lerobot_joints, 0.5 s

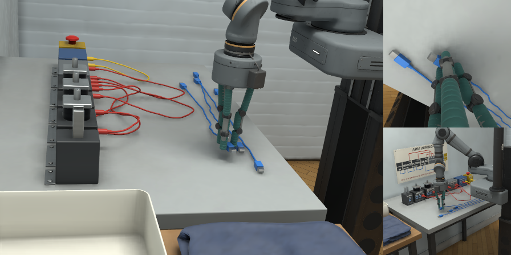R joints -16 -28 40 140 3 0 -46, 392 216 39, 1 1 -100, 100 -6 1, 20. Torso joints 791. Base. Camera 751 1243 495, -24 -90 -37, -97 22 10
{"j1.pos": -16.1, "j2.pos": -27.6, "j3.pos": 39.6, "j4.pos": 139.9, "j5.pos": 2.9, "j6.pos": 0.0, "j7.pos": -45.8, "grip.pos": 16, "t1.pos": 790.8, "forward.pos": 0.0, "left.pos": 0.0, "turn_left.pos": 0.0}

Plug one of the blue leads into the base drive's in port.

{"j1.pos": -6.1, "j2.pos": -25.1, "j3.pos": 29.1, "j4.pos": 134.7, "j5.pos": -4.6, "j6.pos": 18.4, "j7.pos": -31.7, "grip.pos": 12, "t1.pos": 790.4, "forward.pos": 0.0, "left.pos": 0.0, "turn_left.pos": 0.0}
